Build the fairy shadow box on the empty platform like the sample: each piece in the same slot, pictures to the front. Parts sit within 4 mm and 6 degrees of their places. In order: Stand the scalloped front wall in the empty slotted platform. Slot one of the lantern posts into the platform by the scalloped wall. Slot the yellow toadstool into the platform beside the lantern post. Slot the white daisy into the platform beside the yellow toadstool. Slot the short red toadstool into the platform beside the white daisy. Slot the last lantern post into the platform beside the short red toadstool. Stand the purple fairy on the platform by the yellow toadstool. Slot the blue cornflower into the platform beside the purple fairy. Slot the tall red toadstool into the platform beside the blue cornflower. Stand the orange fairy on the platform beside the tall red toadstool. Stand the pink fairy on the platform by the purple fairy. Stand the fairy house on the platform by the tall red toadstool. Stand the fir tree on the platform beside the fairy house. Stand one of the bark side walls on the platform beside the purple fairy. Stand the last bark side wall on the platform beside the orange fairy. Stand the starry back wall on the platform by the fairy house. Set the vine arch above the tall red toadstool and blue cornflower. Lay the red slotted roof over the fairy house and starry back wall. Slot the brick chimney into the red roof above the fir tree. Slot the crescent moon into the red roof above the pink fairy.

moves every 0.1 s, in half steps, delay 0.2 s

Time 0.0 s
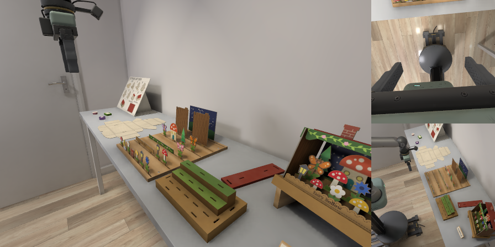C518 R422504371500600500561500420110e351428318

hold
B505500500
B517500500
B533500500
B545500500
B551500500
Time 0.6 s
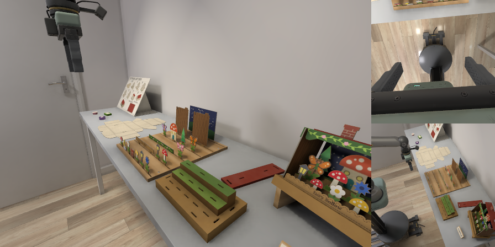C518 R428504375500600500561500420110e356428323

B550500500
B542500500
B529500500
B513500500
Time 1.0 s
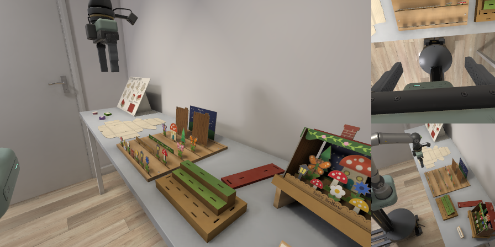C518 R445504389500600500561500420110e374428336

hold
hold
hold
hold
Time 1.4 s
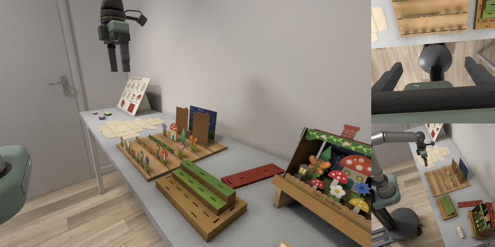C518 R448504391500600500561500420110e376428338

hold
hold
R500502500e501494503
Re503484503
Re503476505
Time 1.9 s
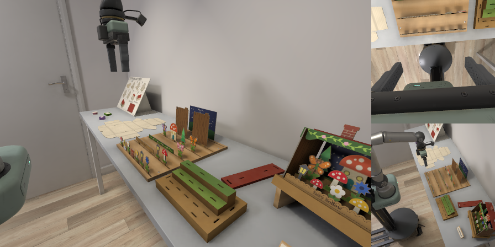C518 R448504391500600500561500420110e376428338

Re504470508
Re506466508
Re505464510
Re505466510
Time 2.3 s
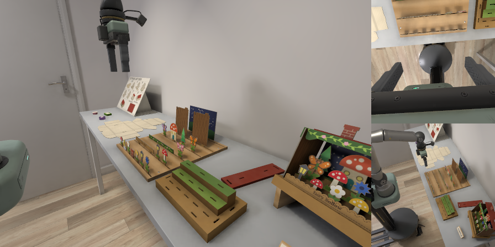C518 R448504391500600500561500420110e377422339

Re506470508
Re505476506
R501498498
Re501492503
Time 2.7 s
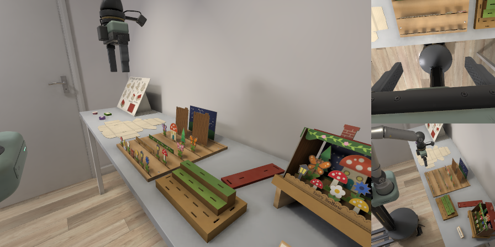C518 R448505390500600500560500420110e378415341

hold
hold
hold
hold
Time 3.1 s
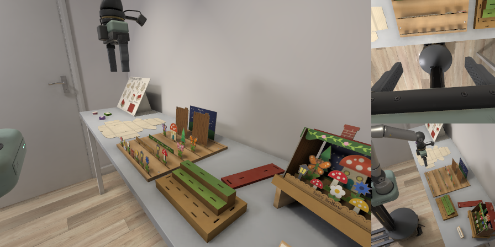C518 R448504390500600500561500420110e379414341

R501518511500514500500
R501538523500528500500
R502548528500534500500
R502548528500536500460
R502550528500538500460
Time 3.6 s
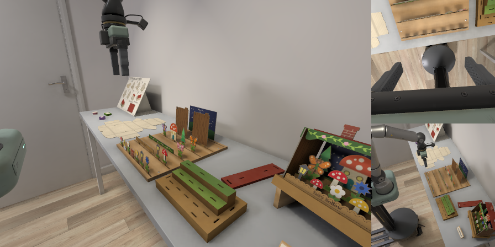C518 R448510394500600500549500413110e381415346

R504550528500538500460
R504548528500536500460
R502548528500536500469
R502550528501536498500
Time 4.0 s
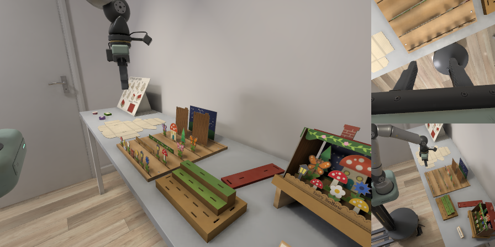C518 R448521400500600499522500402038e386417356

R502550528501536498500
R502548528502538501500
R504548528502538501500
R504550528500536500500
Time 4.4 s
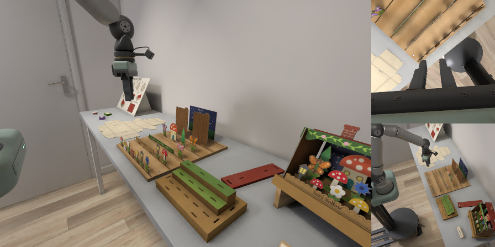C518 R449532406500600500493500400022e389421365

R501550530500536500500
R500550527500536500500e505526550
R501550523500536500500
R503550524501536498500
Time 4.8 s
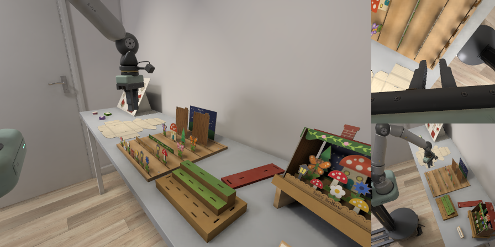C518 R449544413500600500465500406022e392427377

R504552522501538498500
R502554521500538500500
R501554517500536500500
R500554513502536501500
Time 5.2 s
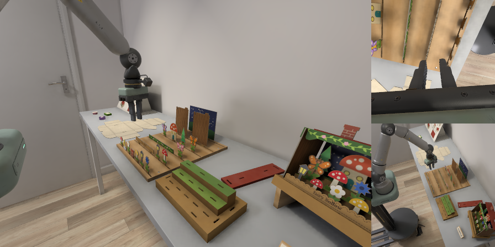C518 R450555418500600500439500420022e395434387

R500556508502534501500
R501562504500522500500
R502562501
R500550500
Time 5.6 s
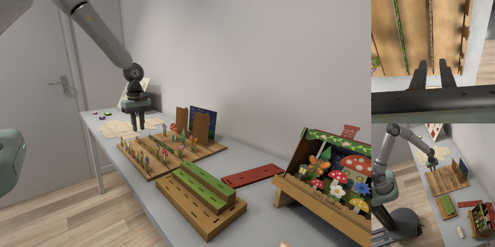C518 R450568420499600500421500439022e398442395

R498534499
R498518499
hold
hold
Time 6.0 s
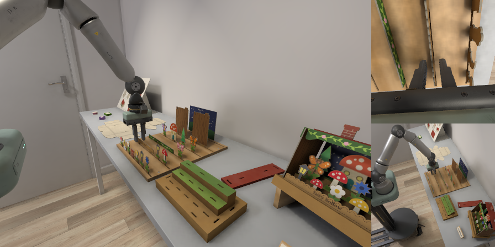C518 R450578421499600500420499440022e402446398

hold
R500500500500500500478
hold
hold
hold
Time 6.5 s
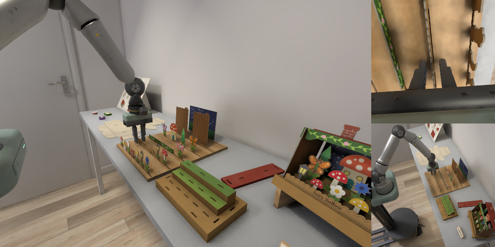C518 R450578420500600500420500440004e402446398

R500490500
R500470500
R504446495
R509424486
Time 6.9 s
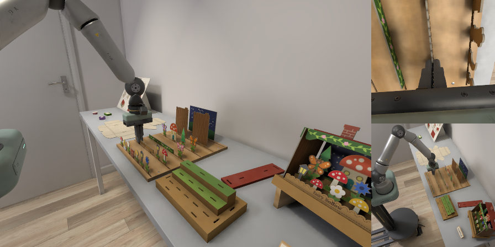C518 R450577420500600500420500440001e400445397

R518430464
R531458434
R543484415500500500500
R547498410
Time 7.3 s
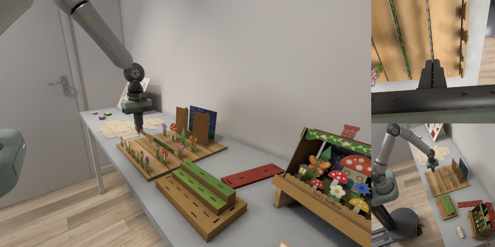C518 R453562414500600500420500440001e398436388

R545504409
R547506410
R545506409
R545506409
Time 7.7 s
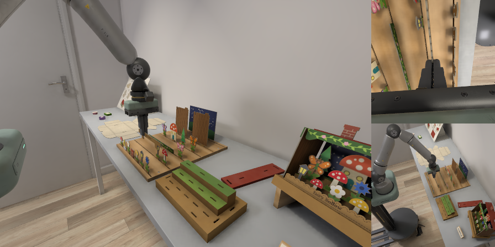C518 R463562394500600500420500440001e407434380

R545506409
R547506410
R547506410
R545506409
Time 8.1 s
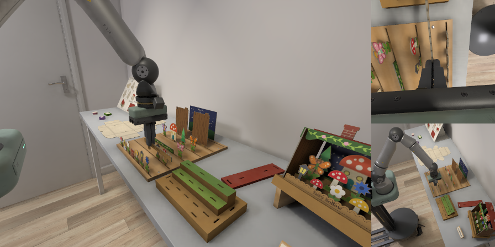C518 R473563374500600500420500440001e417435371

R545506409
R545506411
R539512422
R530524438
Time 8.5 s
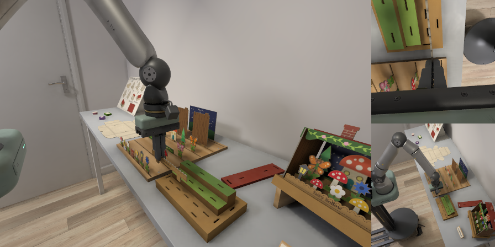C518 R484565353500600500420500440001e427438362

R521530460
R510530482
R504520495
R500510500
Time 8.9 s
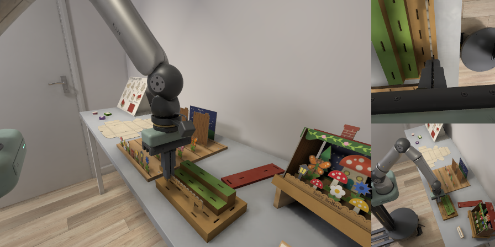C518 R490570342500600500420500440001e434443358

hold
hold
hold
R498502499
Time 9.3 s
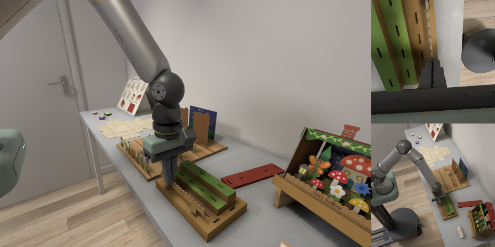C518 R490572341500600500420500440001e435443358

R498506499
R498510499
R500514500
R500516500
R500518500
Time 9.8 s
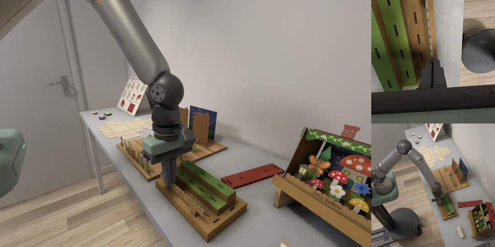C518 R489574341500600500420500440001e436444357

R500514500
R500510500
hold
hold
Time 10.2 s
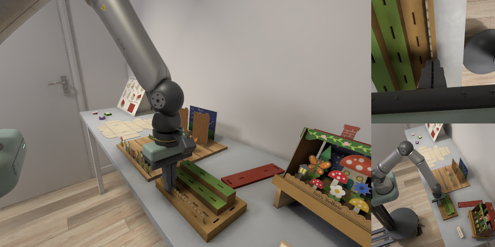C518 R490577341500600500420500440001e437446357

hold
R500500500500500500512
hold
hold
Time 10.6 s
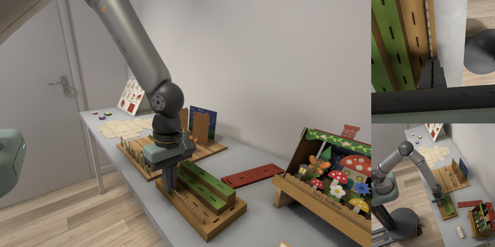C518 R490577341500600500420500440009e438446357

hold
R499488502
R497464503
R483450520
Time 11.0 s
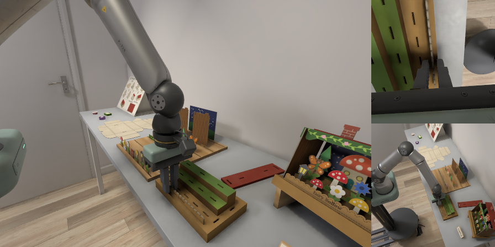C518 R490576341500600500420500440013e437446357

R465452546
R447462567500500500509
R441470574
R438476577
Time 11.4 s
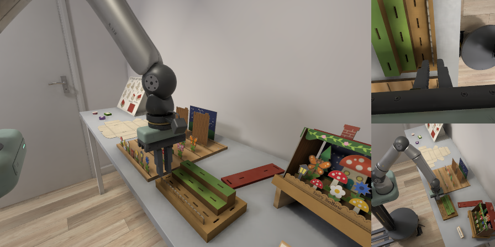C518 R482566351500600500420500440022e426437362

R438478577
R441484576
R441496574
R455518557e475502532
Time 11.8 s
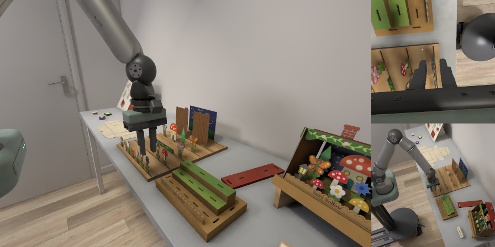C518 R469561368500600500420500440022e413431368

R479544527
R496552505
R503542499
R500524500
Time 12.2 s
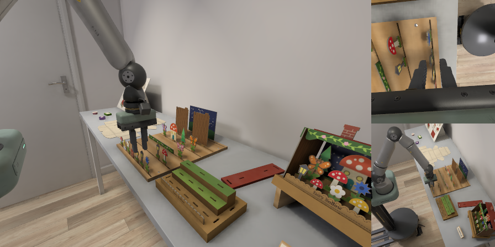C518 R463569375500600500420500440022e413434374

R500510500
hold
hold
R500500500500500500478
